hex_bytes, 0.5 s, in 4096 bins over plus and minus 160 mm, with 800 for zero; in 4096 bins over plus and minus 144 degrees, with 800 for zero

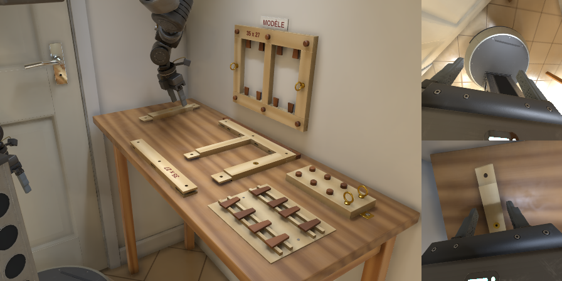R -127 424 1344, 26 94 22, 65 0 -76, 59. L -667 631 1027, 17 98 5, 93 -15 -35, 110. Base. Camera 1270, 0 41 91, 100 0 0

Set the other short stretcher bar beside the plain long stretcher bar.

78780191E804804801761800800800800800800000800800800
